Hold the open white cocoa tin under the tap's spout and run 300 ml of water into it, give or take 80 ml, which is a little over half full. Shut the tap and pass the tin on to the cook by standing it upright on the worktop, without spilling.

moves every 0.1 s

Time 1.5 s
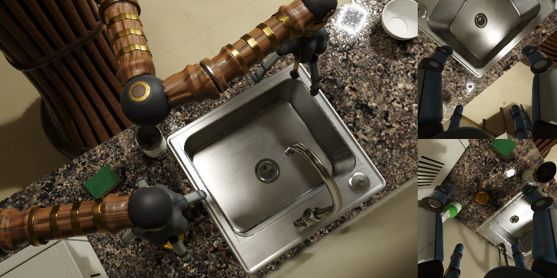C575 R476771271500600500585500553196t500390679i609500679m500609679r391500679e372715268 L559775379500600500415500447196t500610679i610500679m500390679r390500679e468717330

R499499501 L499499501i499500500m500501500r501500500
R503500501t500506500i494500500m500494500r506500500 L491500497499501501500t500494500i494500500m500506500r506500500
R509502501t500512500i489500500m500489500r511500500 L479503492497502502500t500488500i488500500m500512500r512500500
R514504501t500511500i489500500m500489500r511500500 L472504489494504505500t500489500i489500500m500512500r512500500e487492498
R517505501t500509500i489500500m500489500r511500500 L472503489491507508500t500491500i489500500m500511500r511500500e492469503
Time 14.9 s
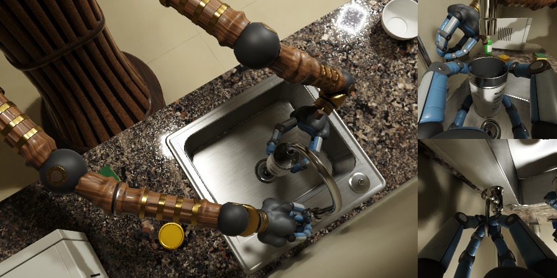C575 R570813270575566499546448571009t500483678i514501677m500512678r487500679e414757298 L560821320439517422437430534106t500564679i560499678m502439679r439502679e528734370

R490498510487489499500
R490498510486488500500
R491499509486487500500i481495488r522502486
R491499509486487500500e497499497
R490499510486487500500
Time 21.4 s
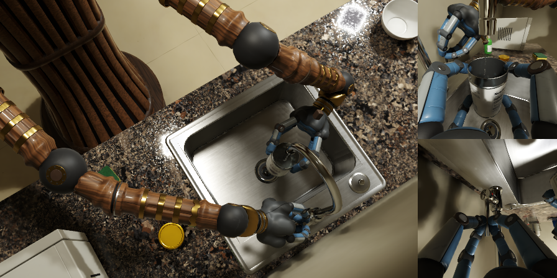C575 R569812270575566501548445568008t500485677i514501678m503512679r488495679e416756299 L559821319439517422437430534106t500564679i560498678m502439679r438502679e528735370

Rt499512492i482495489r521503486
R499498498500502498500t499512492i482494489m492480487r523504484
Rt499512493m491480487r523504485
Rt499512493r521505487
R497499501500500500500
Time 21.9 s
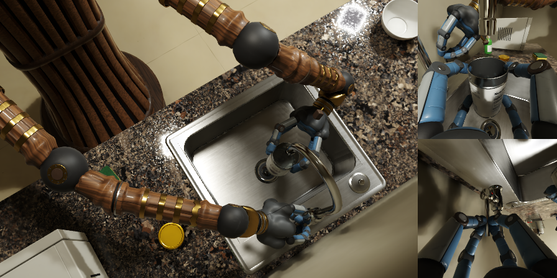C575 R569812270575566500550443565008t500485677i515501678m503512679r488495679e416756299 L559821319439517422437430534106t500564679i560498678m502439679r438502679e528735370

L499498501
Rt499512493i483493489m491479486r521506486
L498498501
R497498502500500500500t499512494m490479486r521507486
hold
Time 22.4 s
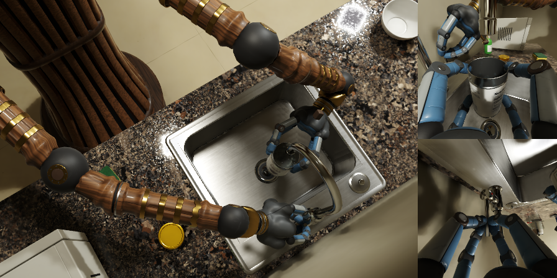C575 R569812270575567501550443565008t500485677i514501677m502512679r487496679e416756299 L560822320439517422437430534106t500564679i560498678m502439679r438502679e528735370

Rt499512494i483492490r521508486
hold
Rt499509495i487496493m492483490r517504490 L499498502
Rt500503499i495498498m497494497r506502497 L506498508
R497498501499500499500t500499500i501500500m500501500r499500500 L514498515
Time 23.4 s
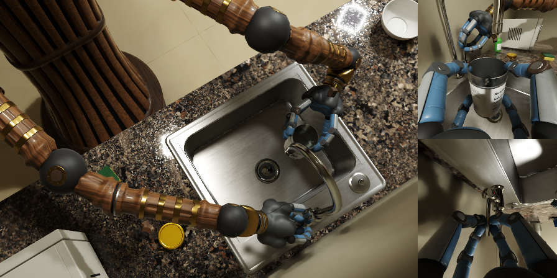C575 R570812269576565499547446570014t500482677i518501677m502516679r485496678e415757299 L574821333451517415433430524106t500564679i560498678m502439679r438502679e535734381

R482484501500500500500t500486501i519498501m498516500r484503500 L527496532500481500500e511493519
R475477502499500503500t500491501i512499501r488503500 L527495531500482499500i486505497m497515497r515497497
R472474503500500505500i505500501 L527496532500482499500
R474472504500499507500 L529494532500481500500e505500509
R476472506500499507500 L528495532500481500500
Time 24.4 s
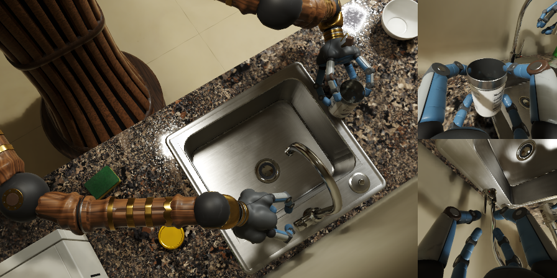C575 R549791272565576499555454570045t500468679i532500679m500532679r468500679e398743281 L609818368519517403433430474101t500561678i558495678m503441678r440504678e541728392

L523497524500485499500e500507499
R498498501e507501505 L522500522499490499500e501516502
Re506504504 L518507519500496500500
L514511514
R498499501 L508514511
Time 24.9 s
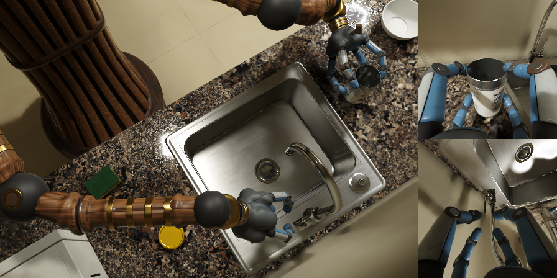C575 R549789273563577499555455570045t500468679i532500679m500532679r468500679e399742282 L623821381536518408439430463101t500561678i558495678m503441678r440504678e542734396

L503514506e501523506
L500512502e497525498
L498509500e497520497
L498506500
hold
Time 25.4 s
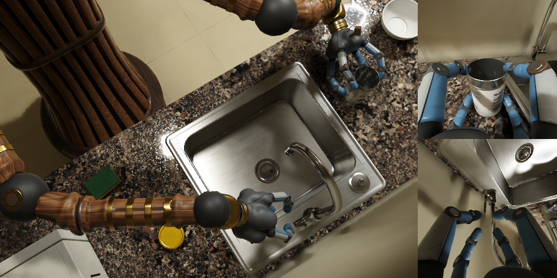C575 R548789272563577499555455570045t500468679i532500679m500532679r468500679e399742281 L625827382536517408439430463101t500562678i558495678m504442678r441505678e542743397

hold
hold
hold
hold
R498499500
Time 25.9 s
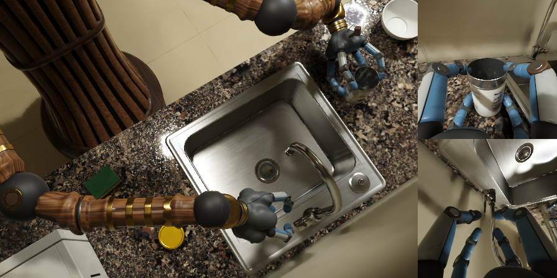C575 R548789273563577499555455570045t500468679i532500679m500532679r468500679e399742282 L625827382536518408439430462101t500562678i558495678m504442678r441505678e542743396

R499499500
R499499500
hold
hold
R498499501 L498498500
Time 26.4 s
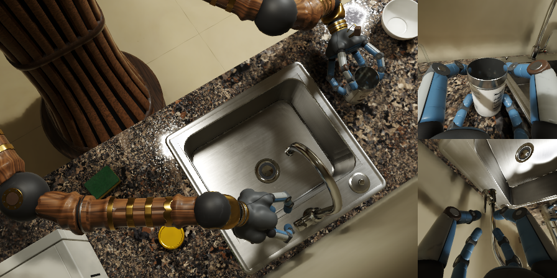C575 R549789272563577499555455570045t500468679i532500679m500532679r468500679e399742282 L625827382536518408439430462101t500562678i558495678m504442678r441505678e542743396

hold
hold
L499498501
L498498500
L498498500
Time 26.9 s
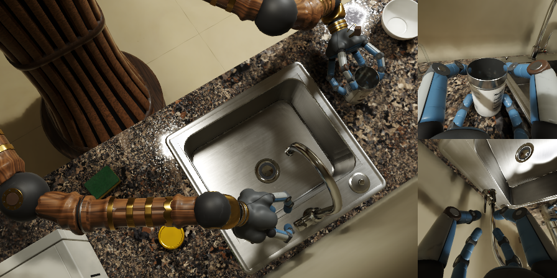C575 R549789272563577499555456570045t500468679i532500679m500532679r468500679e399742282 L625827382536518409439430462101t500562678i558495678m504442678r441505678e542743396

hold
hold
hold
hold
hold
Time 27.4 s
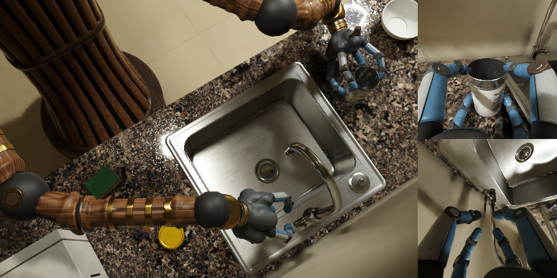C575 R549789272563577499555456570045t500468679i532500679m500532679r468500679e399742282 L624827382536518409439430462101t500562678i558495678m504442678r441505678e542743396

hold
Lt500490499i486504498m496513498r514496498
Lt500495499i493504499m496507499r508496499
Lt500506501i507504501m496493501r494496501
Lt500514501i518504501m496482501r483496501
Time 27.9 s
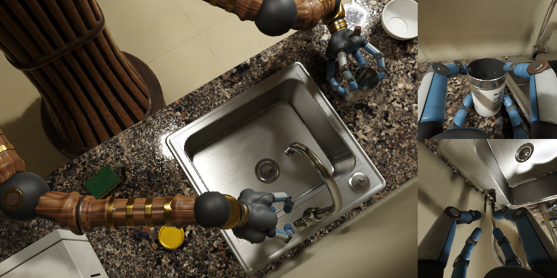C575 R549789272563577499555455570045t500468679i532500679m500532679r468500679e399742282 L624827382536518409439430462103t500563679i559495678m504441678r440505678e542743396

Lt500516500i520504500m496480500r481496500
Lt500512500i516503500m498484500r485497500
Lt500504499i506501499m500494499r494499499
Li501501500m500499500r499499500
L498499502t500499500
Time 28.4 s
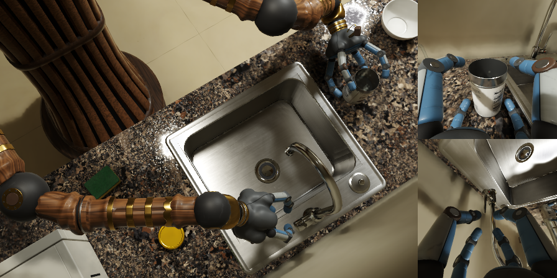C575 R549789272563577499555456570045t500468679i532500679m500532679r468500679e399742282 L624827382536517408439430463137t500578679i578500679m500422679r422500679e542743396

L495497509
L492495518
L489490526
L487485531e504494510
L486479532e505489511
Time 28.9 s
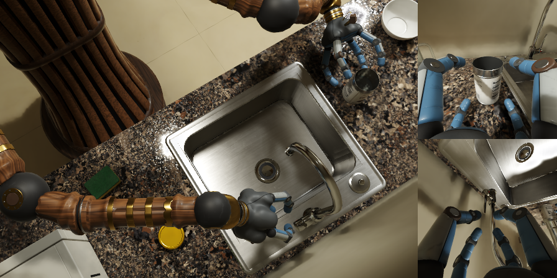C575 R549789272563577499555455570045t500468679i532500679m500532679r468500679e399742282 L620824393537518409439430462136t500578679i578500679m500422679r422500679e543741399

L487476530
L489475526
L490475521
L492476517
Re505502504 L494479514e503488507
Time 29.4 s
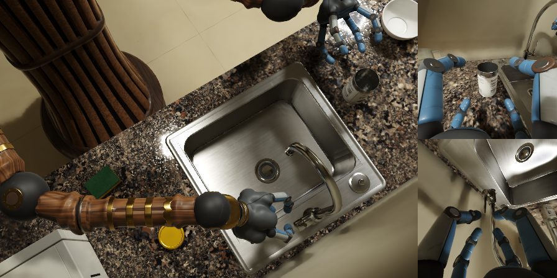C575 R549789272563577499555455570045t500468679i532500679m500532679r468500679e399742282 L615811406537518409439430462136t500578679i578500679m500422679r422500679e544734402

L496486509e503490508
Le501499503
hold
L498499499
hold
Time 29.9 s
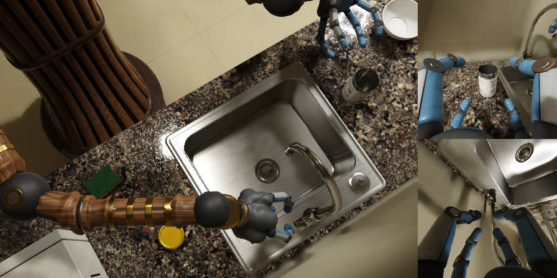C575 R549789272563577499555455570045t500468679i532500679m500532679r468500679e399743282 L614808408536518409439430462136t500578679i578500679m500422679r422500679e545731403

hold
L498498500
L498498500
L498498500
hold
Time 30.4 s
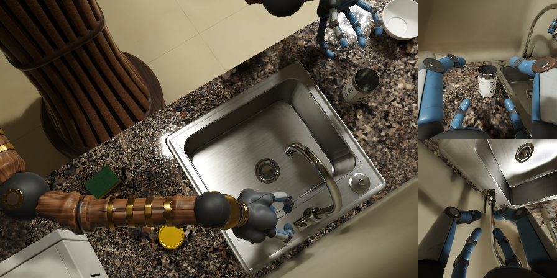C575 R549789272563577499555456570045t500468679i532500679m500532679r468500679e399743282 L614808408536517408439430463136t500578679i578500679m500422679r422500679e545731403

hold
hold
hold
hold
hold
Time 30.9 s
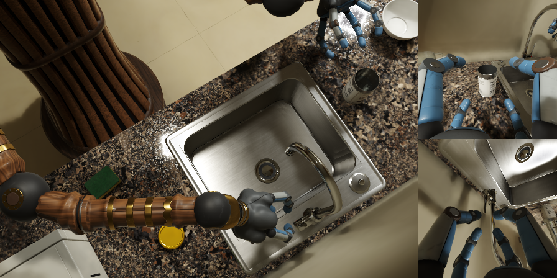C575 R549789272563577499555455570045t500468679i532500679m500532679r468500679e399743282 L614808408536517408439430463136t500578679i578500679m500422679r422500679e545731403

hold
hold
hold
hold
hold
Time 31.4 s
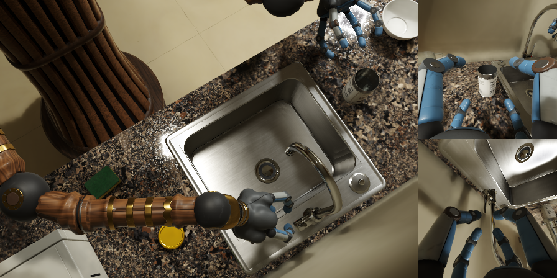C575 R549789272563577499555455570045t500468679i532500679m500532679r468500679e399743282 L614808408536517408439430463136t500578679i578500679m500422679r422500679e545731403

hold
hold
hold
hold
hold
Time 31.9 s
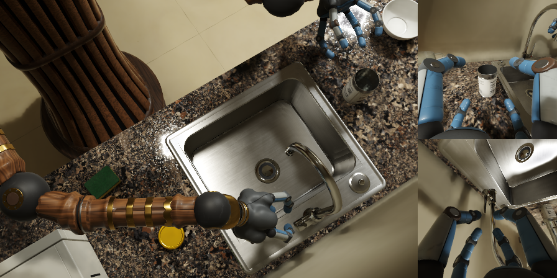C575 R549789272563577499555455570045t500468679i532500679m500532679r468500679e399743282 L614808408536517408439430463136t500578679i578500679m500422679r422500679e545731403

done
